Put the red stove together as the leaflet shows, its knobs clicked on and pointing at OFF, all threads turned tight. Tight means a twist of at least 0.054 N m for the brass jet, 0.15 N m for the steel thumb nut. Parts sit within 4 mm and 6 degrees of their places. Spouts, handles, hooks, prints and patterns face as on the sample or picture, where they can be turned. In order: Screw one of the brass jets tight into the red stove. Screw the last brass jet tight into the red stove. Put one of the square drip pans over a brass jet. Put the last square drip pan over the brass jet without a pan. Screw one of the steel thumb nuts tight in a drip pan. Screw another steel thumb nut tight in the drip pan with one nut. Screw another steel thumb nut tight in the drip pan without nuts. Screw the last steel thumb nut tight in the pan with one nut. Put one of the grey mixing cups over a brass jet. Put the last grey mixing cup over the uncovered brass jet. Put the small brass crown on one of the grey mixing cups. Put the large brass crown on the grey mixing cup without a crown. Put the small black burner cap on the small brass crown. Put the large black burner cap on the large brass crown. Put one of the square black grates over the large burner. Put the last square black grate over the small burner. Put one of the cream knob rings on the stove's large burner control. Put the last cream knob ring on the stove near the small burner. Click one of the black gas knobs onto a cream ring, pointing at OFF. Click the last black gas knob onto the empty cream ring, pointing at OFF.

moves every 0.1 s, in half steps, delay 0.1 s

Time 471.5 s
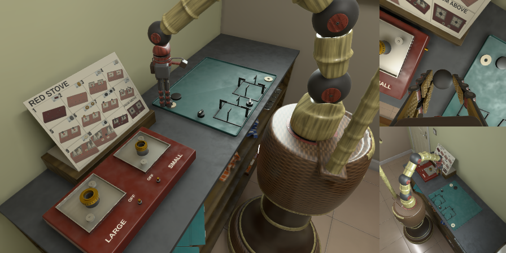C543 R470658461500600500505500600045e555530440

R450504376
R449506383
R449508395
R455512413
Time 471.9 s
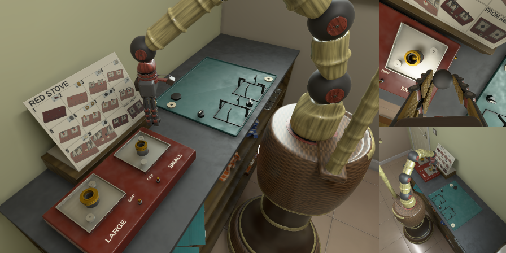C543 R459659434500600501505499600045e548533430

R460518428
R470524450
R481528467
R491522485
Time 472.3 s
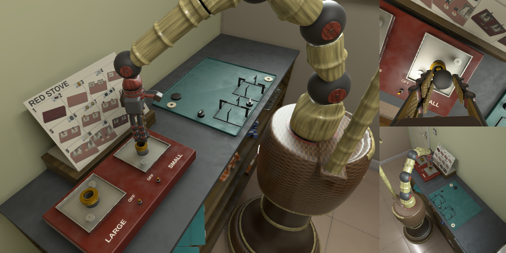C543 R450664418500600500505500600045e541539423

R500512496
R503502501
hold
R501496502
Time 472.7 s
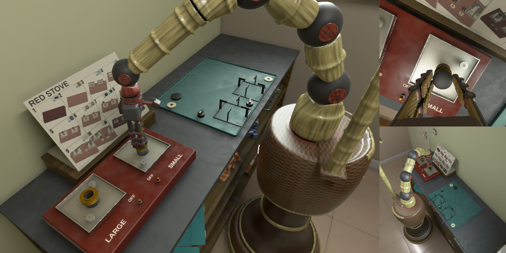C543 R449668416499600499505501600045e539541422

hold
hold
hold
hold
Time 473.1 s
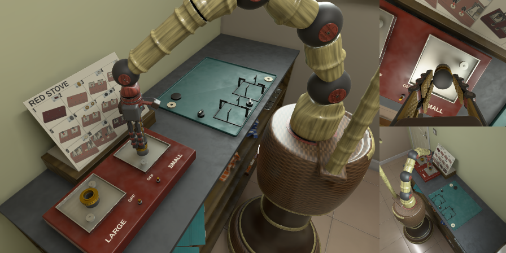C543 R449668416499600499505501600045e538541422

R504494502
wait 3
R501500502
R497502502
R498506501
R501508502
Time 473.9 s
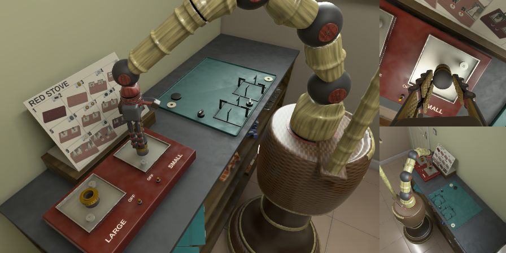C543 R448668416499600500505501600045e538542422

R504510502
R504506502
R503504501
R503504501
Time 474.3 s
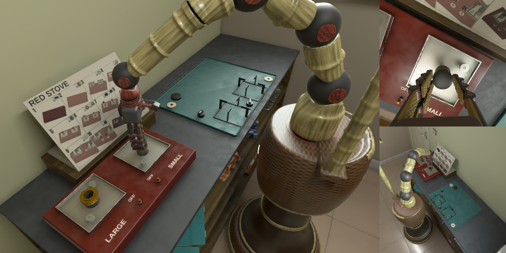C543 R448671416499600499505501600045e537543422

hold
hold
R504498502500500500512
hold
hold
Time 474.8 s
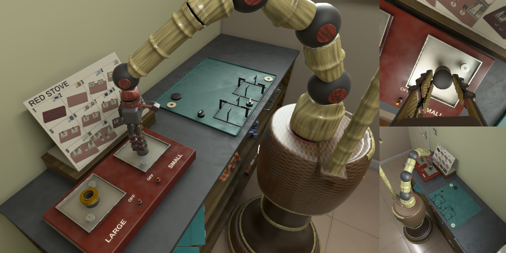C543 R448672416499600499505501600045e536543422

hold
hold
R503496501
hold
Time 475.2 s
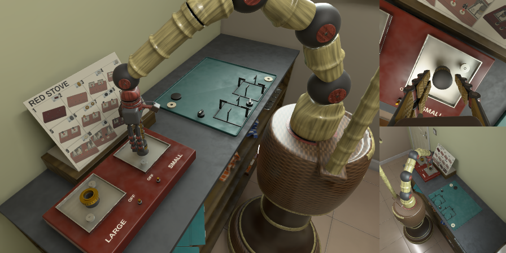C543 R448672416499600499505501600057e536543422

hold
R503482501
R505464504500502500516
R512446516501506502500
R524442537501514502500
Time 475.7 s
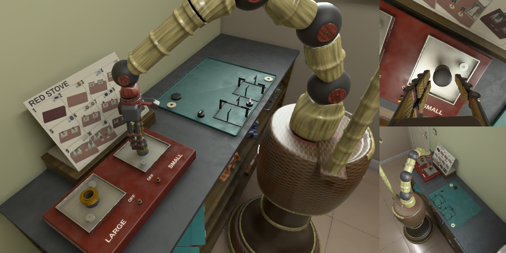C543 R449668417499600500506500600057e538542422

R543452572500522500500
R560472604499528498500
R564494620499532498500
R561506622500532500500
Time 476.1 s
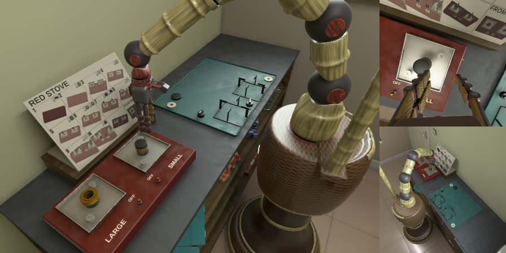C543 R458660433499600499523501597057e547534428

R554516622502532499500
R550520624502532499500
R542522626502532499500
R540522630502532499500
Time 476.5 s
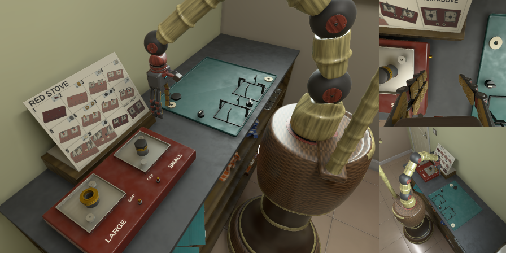C543 R468664459499600499545501589073e552532439

R534522631502532499500
R529522632502532499500
R523522633503532501500
R519522633503532501500
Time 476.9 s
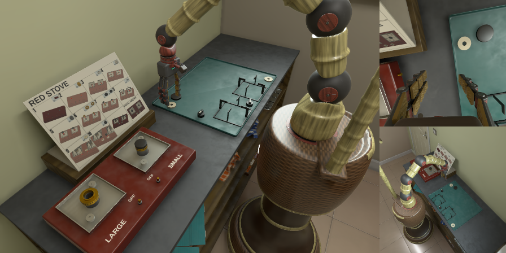C543 R475669487499600499564501576073e552535452

R512522635503532501500
R506524631502532499500
R503528622503530501500
R499532608503526501500
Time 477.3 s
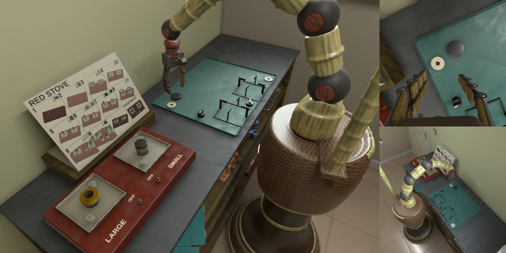C543 R477674515499600499581501559073e550542466

R497536581503520501500
R497538553503516501500
R497530527503510501500
R498518508503506501500
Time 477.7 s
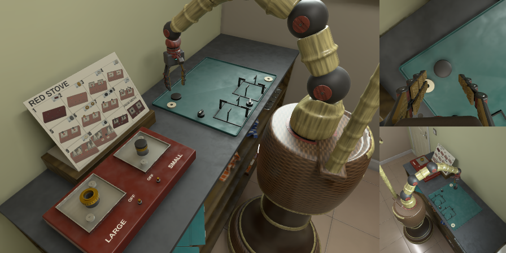C543 R476682531499600499588501547073e546552477

R500506500
hold
hold
hold
